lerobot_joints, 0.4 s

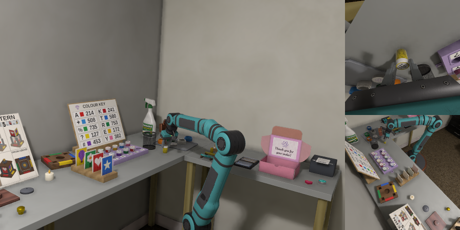R joints 11 -26 120 0 61 0, 479 -81 991, 40 -8 -91, 19 98 0, 34. Camera -1062 1256 1609, 73 -65 -19, -66 -75 7
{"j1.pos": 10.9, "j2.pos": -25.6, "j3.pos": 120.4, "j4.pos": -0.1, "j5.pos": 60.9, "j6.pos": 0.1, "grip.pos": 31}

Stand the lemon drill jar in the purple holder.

{"j1.pos": 10.4, "j2.pos": -25.4, "j3.pos": 117.3, "j4.pos": 0.0, "j5.pos": 63.9, "j6.pos": -0.1, "grip.pos": 25}
